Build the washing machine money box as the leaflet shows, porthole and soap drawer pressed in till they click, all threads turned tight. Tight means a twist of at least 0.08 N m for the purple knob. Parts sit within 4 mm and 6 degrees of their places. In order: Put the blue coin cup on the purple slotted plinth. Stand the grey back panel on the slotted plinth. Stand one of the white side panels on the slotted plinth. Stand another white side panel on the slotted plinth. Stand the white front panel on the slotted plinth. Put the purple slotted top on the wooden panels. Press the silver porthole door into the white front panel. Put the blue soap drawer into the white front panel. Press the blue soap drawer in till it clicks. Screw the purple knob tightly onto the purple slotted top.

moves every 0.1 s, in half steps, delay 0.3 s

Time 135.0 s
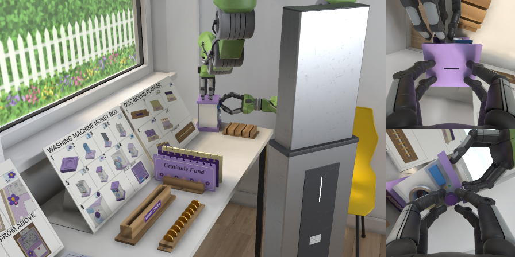C522 R534673759401500516506407536014t519485647i518515647m482515646r482485647e612629688 L515660755499600501483501401057t519536647i518464647m482464647r482536647e524603679

R498502501617500481500 Lm500498500
R498502501617500481500
R495502503608500482500
R493504502589502483500 Lt499500500
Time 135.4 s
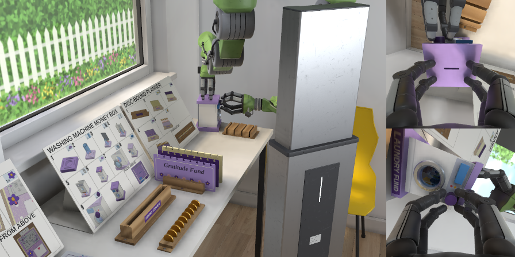C522 R534672759401499516492416446013t519486646i518515647m482515646r482485647e612630688 L515661755499600501483501401056t519536647i518464647m482464647r482536646e524603679

R493502504560502489500 Li500494501m500499500
R495502503529500494500 Lr500503502
hold
hold
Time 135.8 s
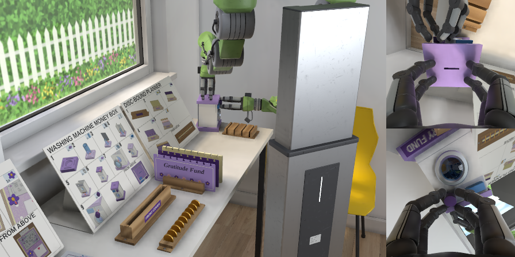C522 R533672759401500517485463408014t519485647i518515647m482515646r482485647e612630688 L515661756499600501483501401056t518536647i518464647m482464647r482536646e524603679

Rt500503500i500497500m500498500r500503500
Rt500505500i500495500m500496500r500505500 Lm500499500
Rt500505500r500505500
Rt500505500i500495500m500496500r500505500
Rt500505500i500495500m500496500r500505500 Lt501500500
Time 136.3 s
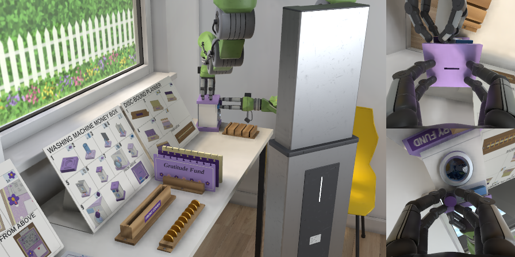C522 R533672759401500516485470406013t519485647i518515647m482515646r482485647e612629688 L515661756499600501483501401056t518536647i518464646m482464647r482536646e524603679

Rt500505500i500495500m500496501r500506500
R496502501496500501500t500502500i500497500m500499500r500502499
R496502501474500505500t500508496i500488494m500488494r500514493
R495502503443500508500t500521488i500470482m500470483r500532481
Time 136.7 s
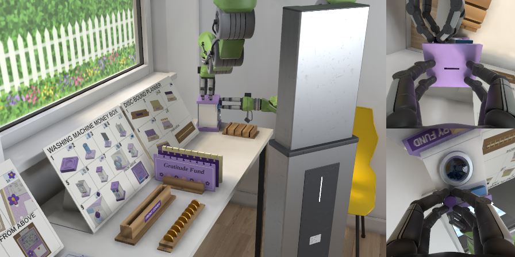C522 R533673759401500516485469406000t519493647i518508647m482510647r482490648e612629688 L515661756499600501483501401056t518536647i518464646m482464646r482536646e524603679

R496502501412500513500t500531478i500458466m500458468r500544466
R498502499394500518500t500532477i500456464m500459467r500543465
R498504499383500519500i500457464
R498504499381498521500m500460468 Lt499500500
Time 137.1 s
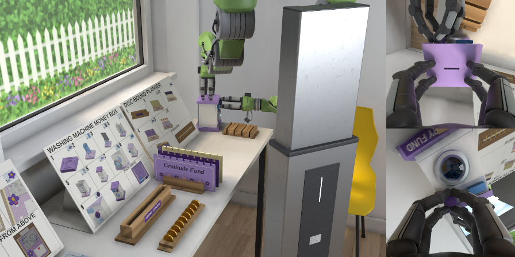C522 R533672759401500516486452414000t519495646i518506646m482506645r482495646e612629688 L515661756499600501483501401056t519536647i518464646m482464646r482536646e524603679

R498502499381500521500 Li500494502r500502503
R500502500382500519500 Lm500500501
R500502500382500519500
R498502499381500521500 Li500493502
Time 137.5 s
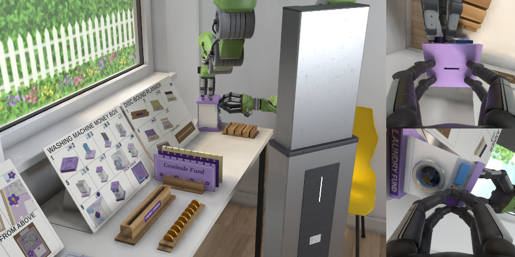C522 R533672759401500516496404474000t519496645i518505646m482505644r482496645e612629688 L515661756499600501483501401056t519536647i518464646m482464646r482536646e524603679

R498502499383500521500
R499502502383500521500 Lm500500499
R499502502381500521500 Lr500502502
R498502501381500521500 Li500493501
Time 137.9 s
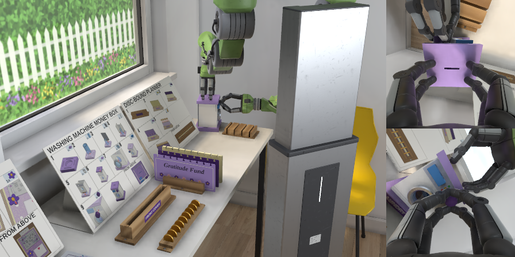C522 R533672759401500517511423563000t519496645i518505646m482505644r482496645e612629688 L515660756499600501483501401056t518536646i518464647m482464647r482536647e524603679

R498502501382500519500
R498502501382498519500
R498504501382500519500
R498504501381500521500
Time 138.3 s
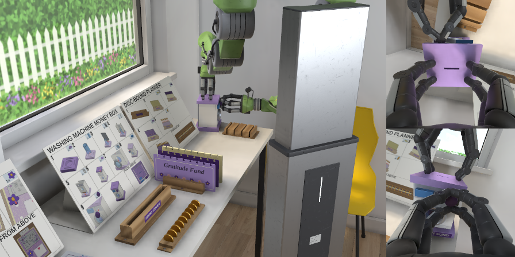C522 R533672759401499517517497599000t519496645i518505646m482505644r482496645e612628689 L515660756499600501483501401056t518536646i518464647m482464646r482536647e524603679

R498504501382500519500
R498504501382500519500
R498504501382500519500
R498504499381500521500
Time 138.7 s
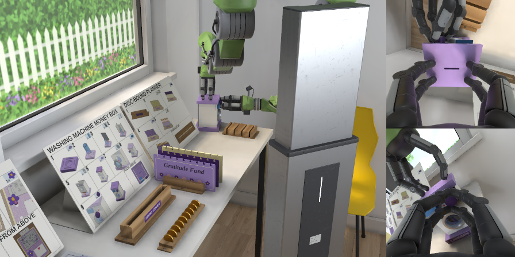C522 R533672759401499516512565575000t519496645i518505646m482505644r482496645e611628689 L515661756499600501483501401056t518536646i518464647m482464646r482536646e524603679

R500504500382500519500
R498504499382500519500
R498504501383500519500
R498504499383500521500
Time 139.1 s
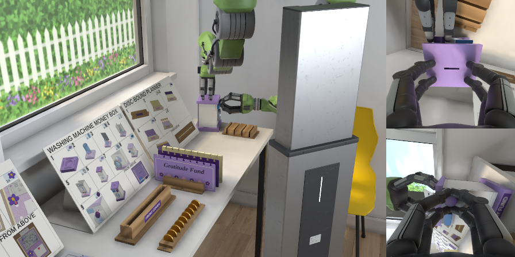C522 R533672759401499516500600501000t519496645i518505646m482505644r482496645e611626690 L515661756499600501483501401056t518536646i518464647m482464646r482536646e524603679

R499502502381498521500
R498502501383498519500
R499502502401498516500
R499504502423500512500 Lt501500500
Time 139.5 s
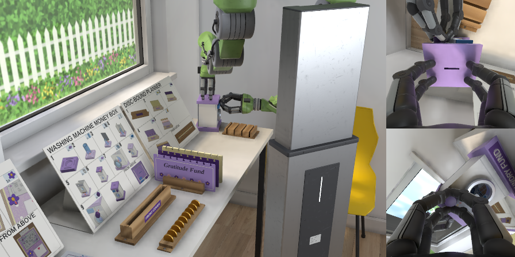C522 R533672759401499517487567427000t519496645i518505645m482505644r482496645e611625691 L515661756499600501483501401056t518536646i518464647m482464646r482536646e524603679

R498504501454500507500
Lr500503502
hold
hold
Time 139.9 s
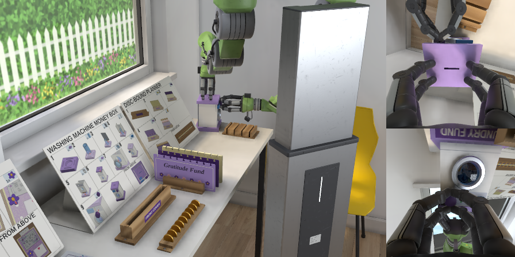C522 R533672759401499516484498401000t519496645i518505646m482505644r482496645e610622694 L515661756499600501483501401056t518536646i518464647m482464646r482536646e524603679

R499504502t499527481i500462470m500464473r500538471
R502504501t499510492i500482487m500483489r500517488
R504504501t499487500i500509499m500510500r500490499 Lt499500500
R506504500505500497500t500480501i500520501m500520502r500480501
R506502500529500494500r500480502
R504500501557500490500r500482502
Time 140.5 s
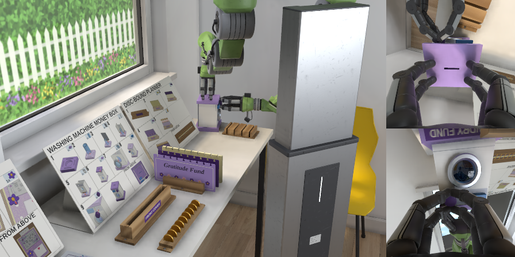C522 R533672759401499516484494402000t519494645i518505645m482505644r482495645e610622694 L515661756499600501483501401056t519536646i518464647m482464646r482536646e524603679

R504502501586500486500i500508501r500493501
R502506501604502481500i500505501r500499500
R499504502615502480500 Lr500503503
R499502502617500481500i500501500
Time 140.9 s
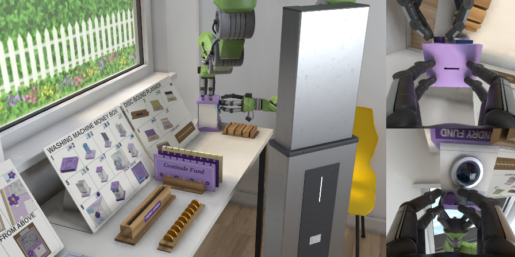C522 R534672759401499516484521403030t519476646i518523646m482524646r482474646e611623692 L515661756499600501483501401056t518536646i518464646m482464646r482536646e524603679

R499502502617500481500i500499500r500501500
R497500503617500481500
R497500503617500481500 Lt501500500
R498502501617500481500
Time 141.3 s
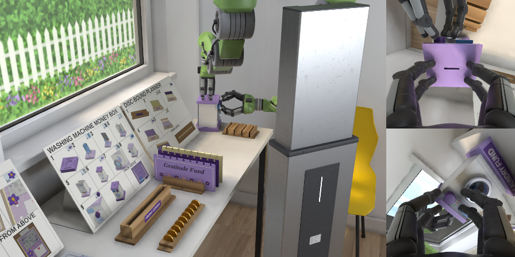C522 R535673759401500516490580440034t519475646i518526647m482525646r482475646e612626690 L515661756499600501483501401056t518536646i518464646m482464646r482536646e524603679

R498502501617502481500
R498500501617502481500
R498500501617502481500
R499498504616502483500
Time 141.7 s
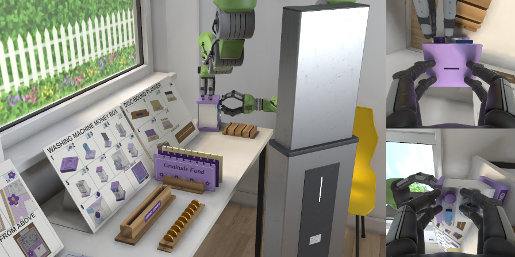C522 R535673759401500516503598519033t519475646i518525646m482525646r482475646e612627689 L515661756499600501483501401056t519536646i518464646m482464646r482536646e524603679

R497494503617502485500
R498492501617502487500
R495492494618502490500
R496492493614500490500
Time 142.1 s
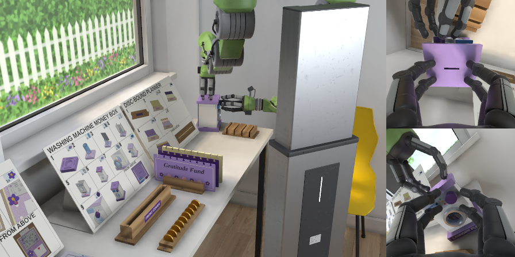C522 R535672759401499517514552585033t519475646i518525646m482525646r482475646e612629688 L515661756499600501483501401056t519536646i518464646m482464646r482536646e524603679

R495494490598498492500
R495496490577496494500 Lr500504502
R492498493545498497500
R489500501
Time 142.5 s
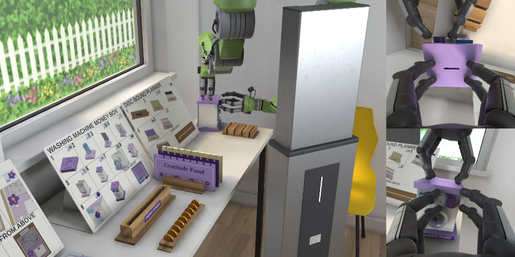C522 R534670758401493514515463592033t519475646i518525646m482525646r482475646e612628690 L515661756499600501483501401056t519536646i518464646m482464646r482536646e524603679

R491502502502500499500 Li500494502
R491502502 Lr500503503
Rt499498501
hold
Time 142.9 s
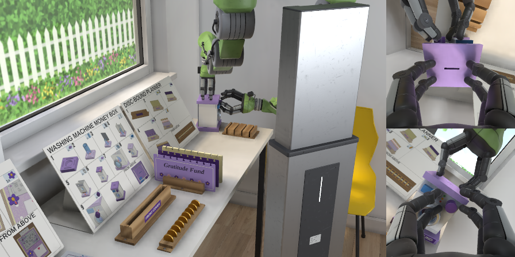C522 R533669756401491510514439578033t519476646i518525646m482525646r482475646e611627692 L515661756499600501483501401056t519536646i518464646m482464646r482536646e524603679

Rt499497501
hold
Rm500491500r500509500
Rm500488499r500515497
Rr500515496
Rm500493499r500516495 Li500494501
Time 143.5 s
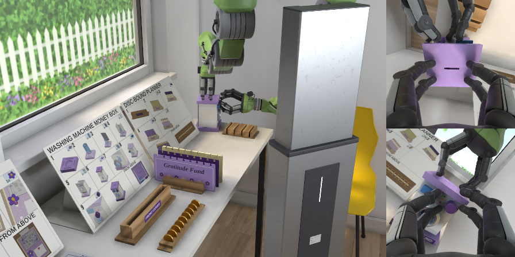C522 R533669756401491510514439578032t519477646i518525646m482525646r482475646e611627692 L515660756499600501483501401056t519536646i518464647m482464646r482536647e524603679

Rr500517493
Rt499496501
Rm500492498r500515494 Lr500504502
Rm500491498
hold
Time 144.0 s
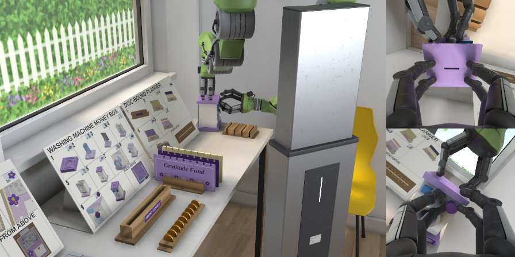C522 R533669756401491510514439578031t518477646i518525646m482520647r482483646e611627692 L515660756499600501483501401056t519536646i518464647m482464646r482536647e524603679

hold
R496502505485500502500
R498500508467500505500
R497500510450500508500
R498498512439500509500
R498500512432500511500
R498500512432500511500
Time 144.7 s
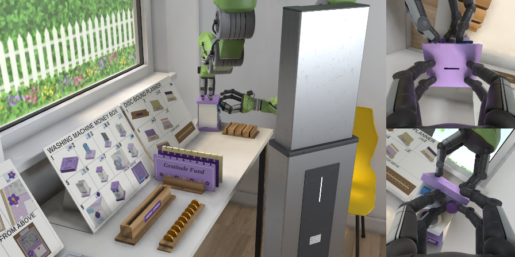C522 R533669757401490511514448584035t518474647i518525646m482520647r482484646e611627692 L515661756499600501483501401056t519536646i518464647m482464646r482536646e524603679

R498502512432500511500
R498504512432500511500 Lt499500500
R498506512431500513500
R498506512431500513500
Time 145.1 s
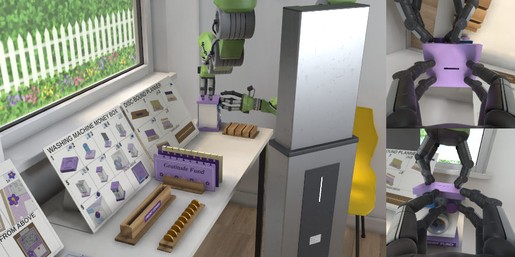C522 R533668759402489515516491598036t518473647i518525646m482520647r482484646e611627691 L515661756499600501483501401057t519536646i518464646m482464646r482536646e524603679

R498508512432500511500
R499510510432500511500
R499510510432500511500
R499510510432500511500 Lr500505503
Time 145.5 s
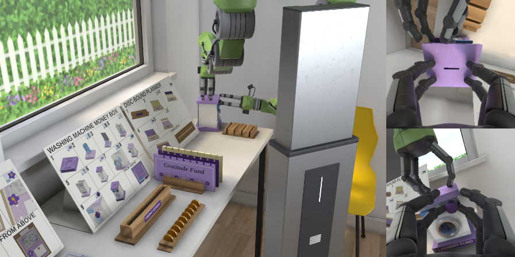C522 R533668761403489520515538591036t518473647i518525646m482520647r482483646e611628690 L515661756499600501483501401057t518536646i518464646m482464646r482536646e524603679

R499508510441500509500
R500508508454500507500 Lt501500501i500495502
R500504508474502505500 Lt501500500
Li500496501
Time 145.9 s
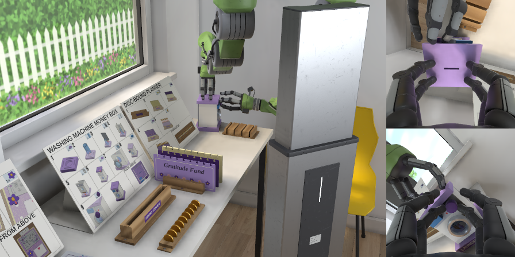C522 R533670762403493524510576564036t518473647i518525646m482520648r482483646e611628688 L515661756499600501483501401057t518536646i518464647m482464646r482536646e524603679

Lr500506502
hold
R500502508498500499500
R500504508487500500500
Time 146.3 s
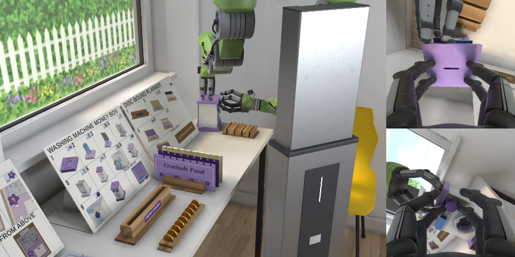C522 R533670762403495525507588546036t518473647i518525646m482519648r482483645e611629687 L515661755499600501483501401057t519536646i518463647m482464646r482535646e524603679

R500504508476500503500
R500506508471502506500 Lt499500500
R499506510472502504500
R501504511480502502500 Li500497501
Lr500507502
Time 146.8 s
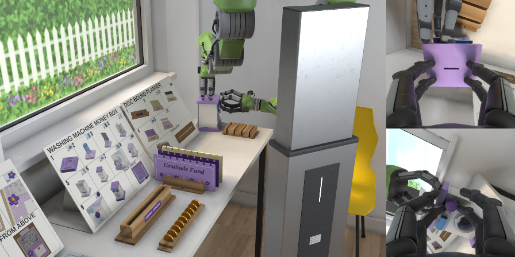C522 R533671762403496525506593537036t518473647i518525646m482519647r482484645e611629687 L515661755499600501483501401057t519536646i518463646m482464646r482535646e524603679

hold
Lr500508503
Rm500495499r500511496
R502502509m500498500r500504499 Li500498502
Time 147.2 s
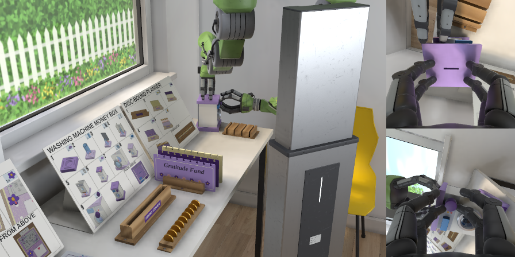C522 R533671762403497526504596527036t518473647i518525646m482518647r482483645e611629687 L515661755499600501484501401057t518536646i518463646m482464646r482535646e524603679

Ri500501500m500501500r500499500
Rt500498500i500502500m500501500r500499500 Lt501500501
R502500509t500497500i500503500m500502500r500499500 Lt501500500
Rt500496500i500503500m500503500r500499500 Li500497501
Rt500498500
Rt500501500i500499500
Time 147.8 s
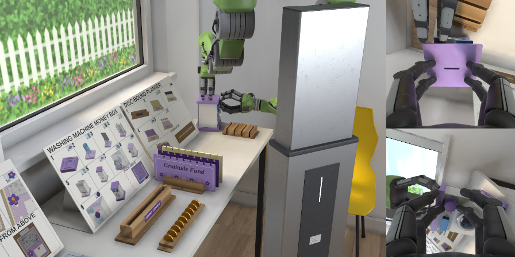C522 R534672763403497526504596527038t518472647i518526647m482519648r482480646e612629687 L515660756499600501483501401056t518536647i518464647m482464646r482536647e524603679

R500502500t500502500i500499500 L500534487i500496501
R515502498 L500524487r500506502
R533502495r500500499 L499508489
R555500490m500502500r500499500 L499484489i500496501
R571498486t500501500m500506499r500494500 L500458492
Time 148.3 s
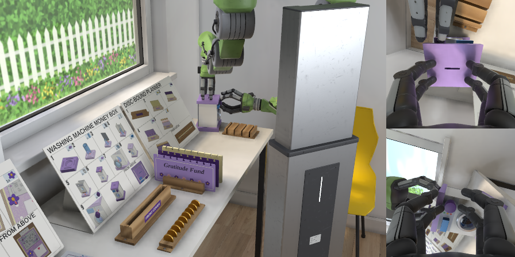C522 R534671763404497526504596527041t518471647i518528647m482522648r482479646e612629687 L515660756499600501483501401055t519536646i518465647m482464646r482537647e524603679

R565496484t501501500r500494501 L500434494i500500499r500500499
R546496485 L502430492i500502499r500495498
R524498490 L502446494i500503499r500494498
L499466498
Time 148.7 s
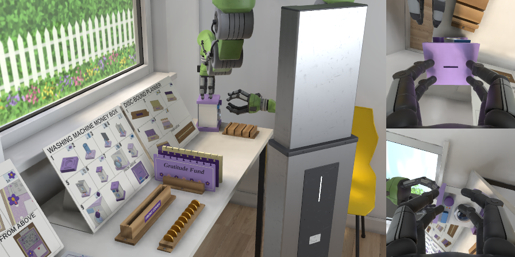C522 R544672762404498526505596526040t518471647i518527647m482524647r482478646e617631681 L515657755500600500483500401059t519536646i518461648m482464646r482542649e524603678

Rr500499500 L498484499
L498494499
hold
hold
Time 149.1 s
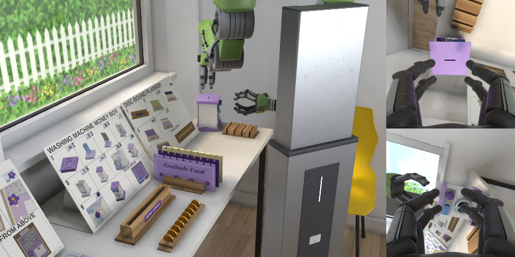C522 R551671761404497526504596526039t518472647i518527647m482528647r482474646e619632679 L515646754500600500483500401057t519536646i518463647m482464646r482537647e524600679

hold
hold
R501498496
R502498494 L499500496
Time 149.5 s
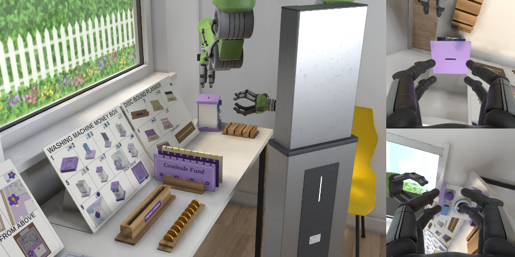C522 R551672761404497526504596526039t518472647i518527647m482528647r482473646e619632679 L515645755500600500483500401056t519536646i518464647m482464646r482536646e524599679

hold
R501498496
hold
hold
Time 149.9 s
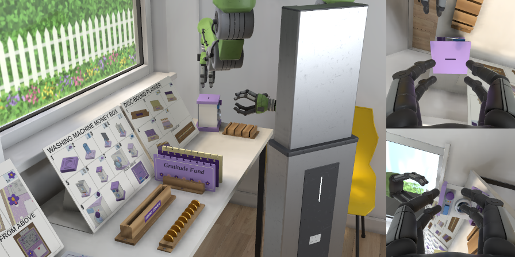C522 R551672761404497526504596526039t518472647i518527647m482528647r482473646e619632679 L515645755500600500483500401056t519536646i518464647m482464646r482536646e524599679

R499498498
hold
hold
hold
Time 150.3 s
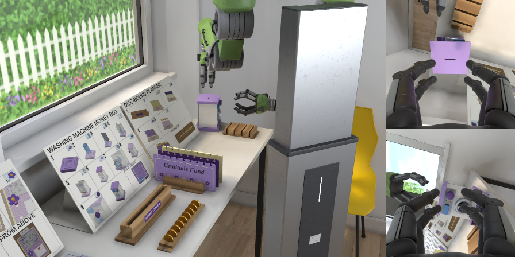C522 R551671760404497526504596526039t518472647i518527647m482528647r482473646e619632679 L515645754500600500483500401056t519536646i518464647m482464646r482536646e524599679

hold
hold
hold
hold
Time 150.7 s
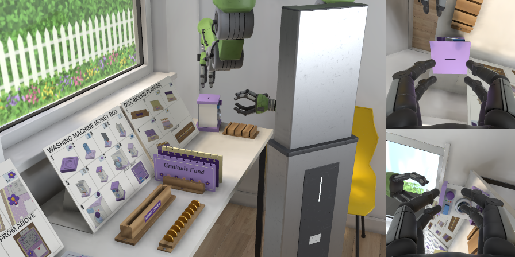C522 R551671760404497526504596526039t518472647i518527647m482528647r482473646e619632679 L515645754500600500483500401056t519536646i518464647m482464646r482536646e524599679

done
